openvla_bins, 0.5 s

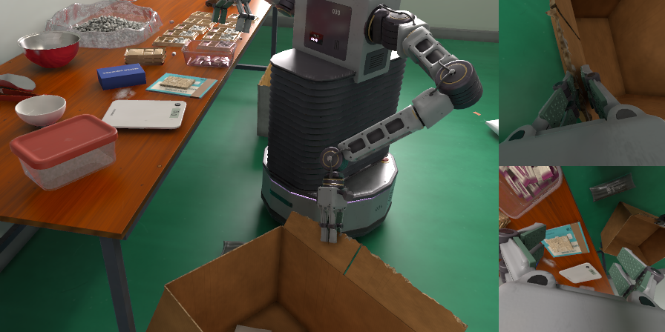R -63 -442 1504, -25 90 35, 64 42 -64, 112. L 245 211 1419, -5 100 -4, -70 -6 -71, 11. Camera 1359, 1 -84 -54

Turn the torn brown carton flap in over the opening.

128 128 128 128 128 128 255 115 130 117 175 161 80 21
